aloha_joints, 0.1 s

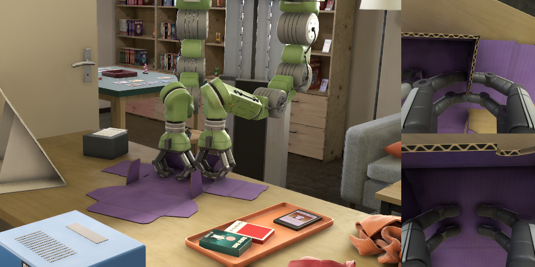R joints -17 5 39 63 128 138 60, 522 -60 760, 1 0 -100, 8 100 0, 23, tips 18 -20 131, 18 20 130, -18 21 131, -18 -20 131. L joints -16 3 50 56 126 140 48, 524 70 783, 0 0 -100, 8 100 0, 0, tips 19 8 129, 18 -7 132, -18 -6 130, -18 4 130. Torso joints 625. Base. Camera 1928 592 1283, -90 -36 -24, -38 92 2
[-0.281, 0.046, 0.876, 0.975, 2.198, 2.443, 0.834, 0.00, 0.019, 0.008, 0.129, 0.018, -0.007, 0.132, -0.018, -0.006, 0.130, -0.018, 0.004, 0.130, -0.302, 0.096, 0.688, 1.105, 2.227, 2.403, 1.039, 0.18, 0.018, -0.020, 0.131, 0.018, 0.020, 0.130, -0.018, 0.021, 0.131, -0.018, -0.020, 0.131, 0.625, 0.000, 0.000, 0.000]

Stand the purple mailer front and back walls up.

[-0.281, 0.051, 0.868, 0.978, 2.203, 2.435, 0.847, 0.00, 0.019, 0.009, 0.129, 0.018, -0.008, 0.132, -0.018, -0.006, 0.130, -0.018, 0.004, 0.130, -0.301, 0.096, 0.654, 1.107, 2.257, 2.365, 1.064, 0.28, 0.018, -0.024, 0.134, 0.018, 0.027, 0.134, -0.018, 0.021, 0.133, -0.018, -0.022, 0.132, 0.623, 0.000, 0.000, 0.000]
